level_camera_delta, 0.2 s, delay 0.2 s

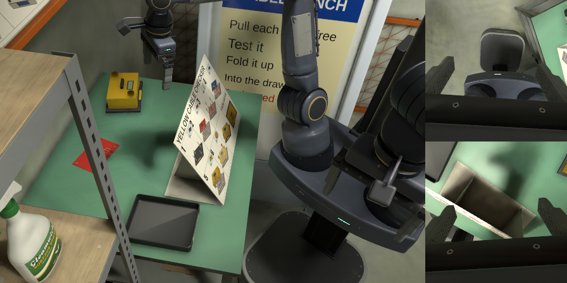R -128 606 797, -10 99 -1, -50 -4 86, 110. L 252 477 299, 0 100 0, -75 0 66, 110. Base. Camera 987, 3 74 67, 100 -4 0

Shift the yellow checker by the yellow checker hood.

R475539593498513504500 L500500500 B500500500
